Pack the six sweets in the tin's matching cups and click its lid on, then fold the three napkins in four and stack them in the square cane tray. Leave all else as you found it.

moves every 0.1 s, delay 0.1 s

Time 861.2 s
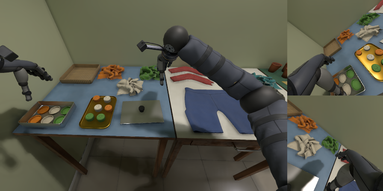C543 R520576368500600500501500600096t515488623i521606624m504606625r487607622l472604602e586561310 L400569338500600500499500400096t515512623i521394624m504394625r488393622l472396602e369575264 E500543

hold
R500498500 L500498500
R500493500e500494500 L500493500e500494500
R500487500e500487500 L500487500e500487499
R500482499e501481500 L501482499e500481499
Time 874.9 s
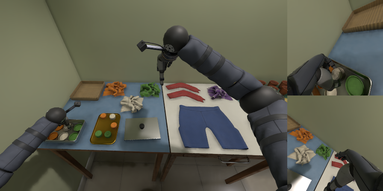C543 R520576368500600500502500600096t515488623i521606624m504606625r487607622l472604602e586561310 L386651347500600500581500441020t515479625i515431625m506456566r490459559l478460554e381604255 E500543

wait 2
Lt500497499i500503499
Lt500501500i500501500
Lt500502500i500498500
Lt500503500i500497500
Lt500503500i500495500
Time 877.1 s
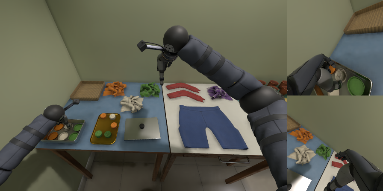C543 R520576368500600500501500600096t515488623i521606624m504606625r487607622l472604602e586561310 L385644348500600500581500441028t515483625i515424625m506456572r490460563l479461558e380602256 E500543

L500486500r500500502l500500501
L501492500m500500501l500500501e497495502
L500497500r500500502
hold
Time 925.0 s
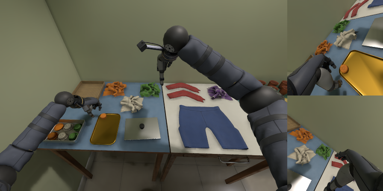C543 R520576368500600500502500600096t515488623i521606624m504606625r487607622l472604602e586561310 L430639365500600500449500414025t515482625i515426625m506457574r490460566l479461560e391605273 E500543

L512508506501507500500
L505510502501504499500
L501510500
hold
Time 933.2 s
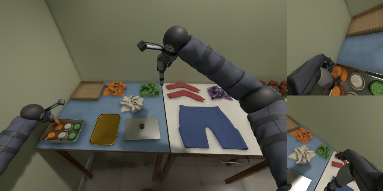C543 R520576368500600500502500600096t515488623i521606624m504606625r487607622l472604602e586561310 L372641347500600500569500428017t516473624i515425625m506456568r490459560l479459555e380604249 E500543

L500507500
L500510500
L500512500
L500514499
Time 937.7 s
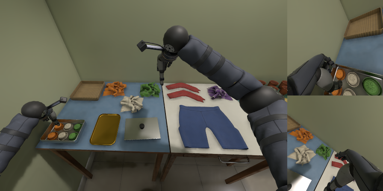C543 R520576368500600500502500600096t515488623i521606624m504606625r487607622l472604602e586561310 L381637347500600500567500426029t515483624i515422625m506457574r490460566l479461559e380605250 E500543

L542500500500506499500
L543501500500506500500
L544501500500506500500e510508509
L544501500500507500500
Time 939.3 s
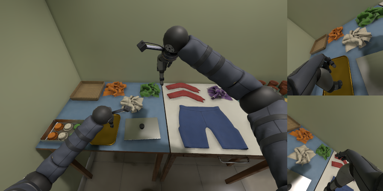C543 R520577368500600500502500600096t515488623i521606624m504606625r487607622l472604602e586561310 L458638346500600500534500406029t515483624i515422625m506457574r490460566l479461559e412621271 E500543

L544501499500506500500
L543501500500506500500
L543501500500506499500e526500514
L544500500500506499500
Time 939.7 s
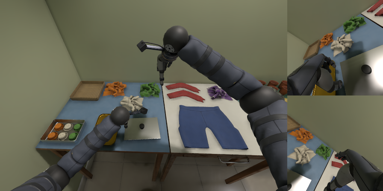C543 R520577368500600500502500600096t515488623i521606624m504606625r487607622l472604602e586561310 L478639346500600500525500403029t515483624i515422625m506457574r490460566l479461559e424622277 E500543

L542501499500506500500
L536500499500506500500
L528500500500504500500
L518500500500502500500
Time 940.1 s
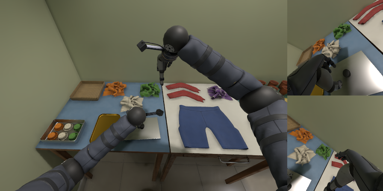C543 R520576368500600500502500600096t515488623i521606624m504606625r487607622l472604602e586561310 L494639345499600500517500402029t515483624i515422625m506457574r490460566l479461559e435622281 E500543

L511501499500502499500
L505500500
hold
hold
Lt500501500i500499500m500500501
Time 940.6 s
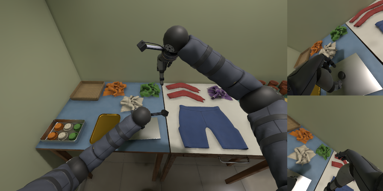C543 R520576368500600500501500600096t515488623i521606624m504606625r487607622l472604602e586561310 L497639345500600500516500401029t515483624i515422625m506457574r490460566l479461559e437621281 E500543

Lt500507502i501492502m500499512
Lt500517501i504481501m499490532
Lt500524499i506479500m499462547
Lt500522497i506483498m500441538
Li505489498m501454519
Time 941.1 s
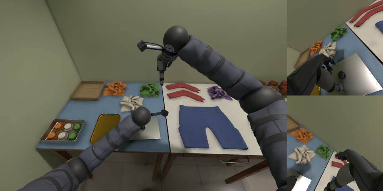C543 R520576368500600500502500600096t515488623i521606624m504606625r487607622l472604602e586561310 L497639345500600500516500401068t515503625i520402626m505437616r490460566l479461559e437621281 E500543

Lm501473502
Lm501488499
hold
hold
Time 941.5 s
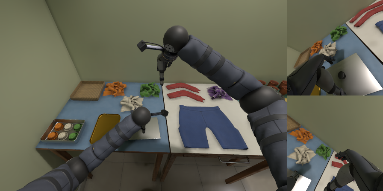C543 R520576368500600500502500600096t515488623i521606624m504606625r487607622l472604602e586561310 L497639345500600500516500401096t515512623i524394624m506396625r490460566l479461559e437621281 E500543

hold
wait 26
L500501500t500490502i500504501m500505500
L500502500t500482502i500511501m500513500
L500504500i500513500m500513500
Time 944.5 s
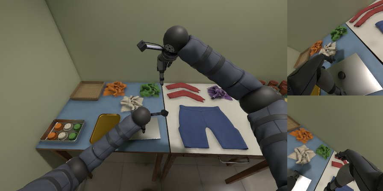C543 R520576368500600500502500600096t515488623i521606624m504606625r487607622l472604602e586561310 L497639345500600500516500401090t515504624i524399626m506399625r490460566l479461559e437622281 E500543

L500506500t500488500i500512500m500513500
L500508500t500490500i500511500m500512501
L500509500t500487499i500513500m500512500
L499509500t500493500i500512500m500512500
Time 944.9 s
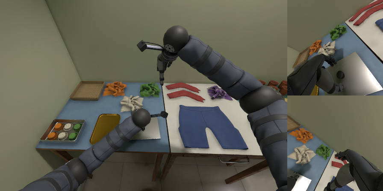C543 R520576368500600500502500600096t515488623i521606624m504606625r487607622l472604602e586561310 L497643345500600500516500401058t515488625i524416625m506415626r490460566l479461559e437622280 E500543

L499508500t500496500i500510500m500510500
L500509500t500498500i500505500m500505500
L500509500t500497500i500503500m500503500
L500509500t500497500e497500500
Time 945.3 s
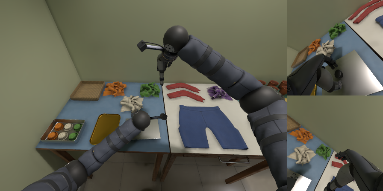C543 R520576368500600500502500600096t515488623i521606624m504606625r487607622l472604602e586561310 L497647345500600500516500401044t515483624i524425625m506424625r490460566l479461559e436623278 E500543

L500508500i500502500m500503500
L499507500t500496499i500503499m500504499r500500497l500500498
L499506500t500499500i501500500m500501500r500500501l500499500
L500504500i500499500m500499500r500500501l500500501
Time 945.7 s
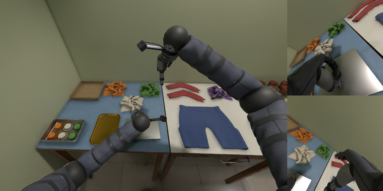C543 R520576368500600500502500600096t515488623i521606624m504606625r487607622l472604602e586561310 L497650345500600500516500401037t515480624i524427625m506428625r490460565l479461558e435623278 E500543

L500502500l500500501
hold
hold
Lt500495500i500504500m500504500
Lm500505500
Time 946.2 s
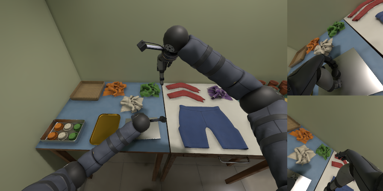C543 R520576368500600500502500600096t515488623i521606624m504606625r487607622l472604602e586561310 L497651346500600500516500401039t515480624i524426625m506427625r490460566l479461559e435624278 E500543

Lt500495500i500504500m500505500
Lt500495500i500504500m500505500
Lt500496500i500504500m500505500
Lt500496500i500504500m500505500
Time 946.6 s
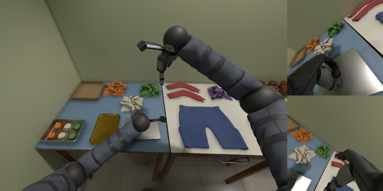C543 R520576368500600500501500600096t515488623i521606624m504606625r487607622l472604602e586561310 L497651346500600500516500401026t515474625i524432625m506433625r490460566l479461559e435624278 E500543

Lt500501500i500504500m500505500
Li500504500m500505500
Li500505500m500500499
Li500505500m500499500
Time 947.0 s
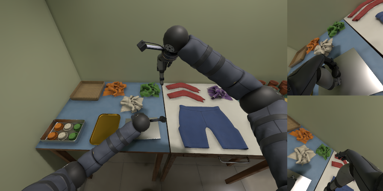C543 R520576368500600500501500600096t515488623i521606624m504606625r487607622l472604602e586561310 L497651346500600500516500401023t515475625i524437625m506438625r490460566l479461559e435624278 E500543

Li500503500
Lt501490498i499503499m500505499r500500499
Lt501482496i499505498m500509497r500500497l501500497
Lt501487497i499503498m500506498
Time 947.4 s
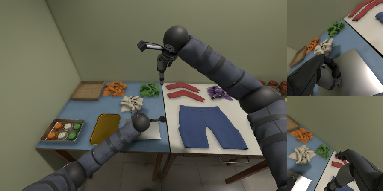C543 R520576368500600500502500600096t515488623i521606624m504606625r487607622l472604602e586561310 L497651346500600500516500401020t515473624i523438625m506438625r490460565l479461559e435624278 E500543

Lt501488497i499505498m500506498r500500497
Lt501487496i499507497m499507497r500500497l501500497
Lt501486496i499508498r500500497
Li499509498m499508497r500500497
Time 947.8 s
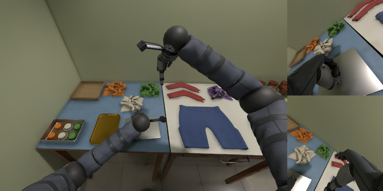C543 R520576368500600500502500600096t515488623i521606624m504606625r487607622l472604602e586561310 L497651346500600500516500401018t516471624i524438625m506439625r490460561l479461555e435624278 E500543

Lr500500497l500500498
Ll500500498
hold
L500499500r500499498l500499499
L500497500
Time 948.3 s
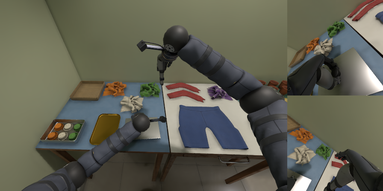C543 R520576368500600500502500600096t515488623i521606624m504606625r487607622l472604602e586561310 L497651346500600500516500401017t515471624i524439625m506439625r490460558l479461553e435624278 E500543

L500493500
L500489500t500486496r499499499l500499499
L500484500
L500478500t501484496m500508497r499499499l500499499
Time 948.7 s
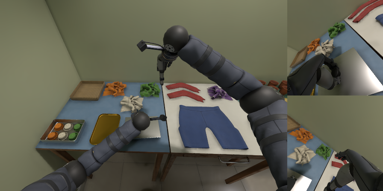C543 R520576368500600500502500600096t515488623i521606624m504606625r487607622l472604602e586561310 L497646346500600500516500401017t515472624i524439625m506439625r490459557l478459552e436623279 E500543

L499474499t502482495i498509497m500509496r500498499l500499499
L494473499t502480494i498510497m500510496
L487475499t502479493i498511496m500510495
L478483499
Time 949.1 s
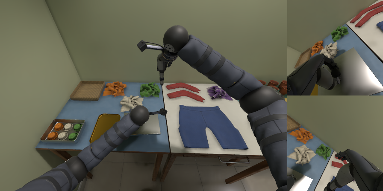C543 R520576368500600500501500600096t515488623i521606624m504606625r487607622l472604602e586561310 L494635345500600500516500401017t515471624i523439625m506440625r490457556l478458551e435621282 E500543

L471492498e476498497
L468497498500501500500
L467499498
L468500498
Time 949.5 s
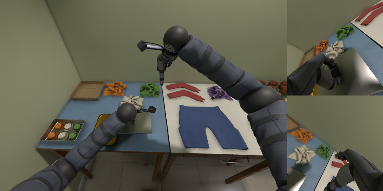C543 R520576368500600500501500600096t515488623i521606624m504606625r487607622l472604602e586561310 L480633345501600500515500401017t515471624i524439625m506440625r490457556l478458551e424620279 E500543

L468500498500501501500
L468500498
L468499498
L468500498
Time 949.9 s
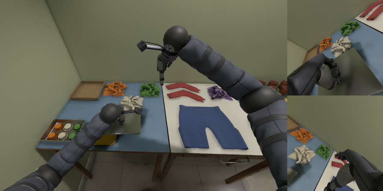C543 R520576368500600500501500600096t515488623i521606624m504606625r487607622l472604602e586561310 L466633344500600500514500401017t515471624i524439625m506440625r490457556l478458551e413620274 E500543

L468500498500501500500e472493486
L468500497e471491486
L467499498
L468499498
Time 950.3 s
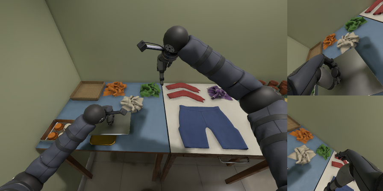C543 R520577368500600500501500600096t515488623i521606624m504606625r487607622l472604602e586561310 L451633343500600500513500401017t515471624i524439625m506440625r490457556l478458551e401616267 E500543

L468499498500501500500
L468500497
L468500498500501500500
L468500498
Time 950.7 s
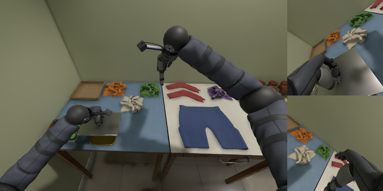C543 R520577368500600500501500600096t515488623i521606624m504606625r487607622l472604602e586561310 L437633342500600500511500401017t515471624i524439625m506440625r490457556l478458551e390612260 E500543

L468500498
L468500498
L468499498500501500500
L468499498
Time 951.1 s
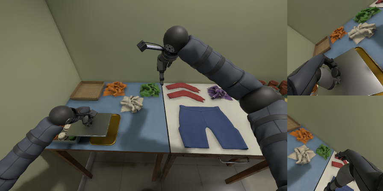C543 R520577368500600500501500600096t515488623i521606624m504606625r487607622l472604602e586561310 L423633342500600500511500401017t515471624i524439625m506440625r490457556l478458551e382606252 E500543

L467499498
L467500497
L468500497500501500500
L468500498
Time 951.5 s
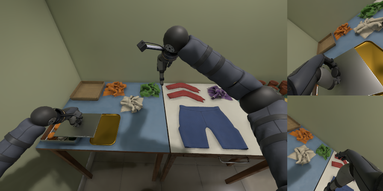C543 R520577368500600500501500600096t515488623i521606624m504606625r487607622l472604602e586561310 L408633341500600500510500400017t515471624i524439625m506440625r490457556l478458551e375598245 E500543

L468499498
L468499498500501501500
L469499498
L471500498
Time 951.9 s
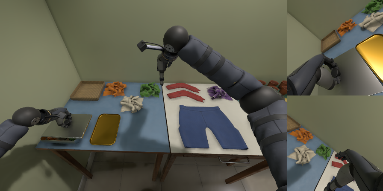C543 R520577368500600500501500600096t515488623i521606624m504606625r487607622l472604602e586561310 L394633340500600500508500400017t515471624i524439625m506440625r490457556l478458551e370591240 E500543

L474501498500500500500
L482506499
L491511500
L498511500
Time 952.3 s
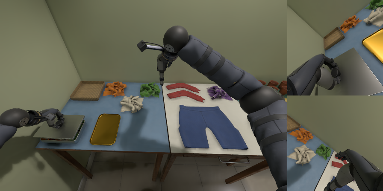C543 R520576368500600500502500600096t515488623i521606624m504606625r487607622l472604602e586561310 L386635340500600500508500400017t515471624i524439625m506440625r490457556l478458551e369590237 E500543

L500507500
L501503499
hold
hold
